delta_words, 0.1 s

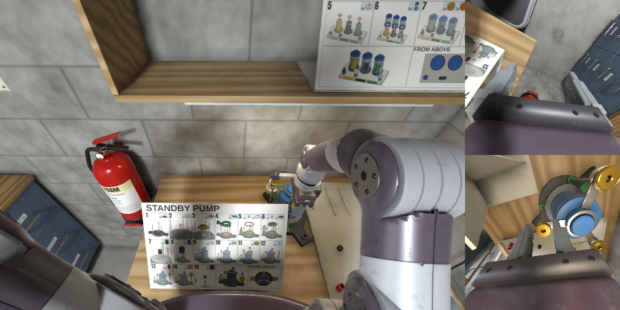R 204 581 364, -1 100 2, 8 -2 100, 39. L -383 591 119, 1 100 0, -96 1 -28, 94. Base. Camera 769, 0 69 72, 100 0 0

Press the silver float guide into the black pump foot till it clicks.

R up 2 away 1 tipaway 0 L right 0 B500500500
